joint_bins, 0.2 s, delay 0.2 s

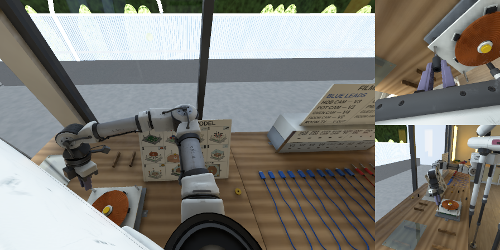R joints -26 95 -91 106 -71 74 133, 251 482 120, -34 1 -94, -4 -100 1, 17. Torso joints 670. Base. Camera 245 36 628, 66 32 -68, 44 -90 0

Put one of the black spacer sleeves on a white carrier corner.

128 127 126 128 127 127 128 1 128 128 128 128
